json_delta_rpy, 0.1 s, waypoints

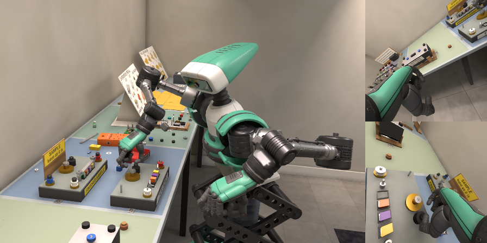R 461 79 67, 0 0 -100, 91 41 0, 13, tips 16 28 103, 17 68 108, 6 43 74, -10 40 66, -22 39 60. L 280 579 168, 1 0 -100, -99 16 -1, 23, tips 16 -20 107, 17 -73 108, 6 -43 74, -10 -40 66, -22 -39 60. Base. Camera 545 1279 663, -21 -92 -33, -98 20 5

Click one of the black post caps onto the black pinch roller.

{"right": {"position": {"x": 2.0, "y": -0.3, "z": -16.6}, "rotation": {"roll": -0.2, "pitch": -0.2, "yaw": -0.1}, "grip": 0.19, "thumb": {"thumb_x": 3.0, "thumb_y": -5.7, "thumb_z": 8.2}, "index": {"index_x": 0.0, "index_y": 0.1, "index_z": -0.1}, "middle": {"middle_x": 0.0, "middle_y": 0.4, "middle_z": -0.8}, "ring": {"ring_x": -0.1, "ring_y": 1.5, "ring_z": -1.6}, "little": {"little_x": 0.5, "little_y": 0.5, "little_z": -0.4}}, "left": {"position": {"x": 3.1, "y": 1.4, "z": -0.4}, "rotation": {"roll": -0.1, "pitch": 0.2, "yaw": 0.0}, "thumb": {"thumb_x": -0.5, "thumb_y": -0.2, "thumb_z": 0.0}, "index": {"index_x": -0.1, "index_y": -0.2, "index_z": 0.2}, "middle": {"middle_x": 0.0, "middle_y": -0.1, "middle_z": -1.2}, "ring": {"ring_x": -0.1, "ring_y": 0.1, "ring_z": 0.0}, "little": {"little_x": 0.3, "little_y": 0.0, "little_z": 0.0}}, "base": {"forward": -0.4, "left": -0.1, "turn_left": 0.0}}
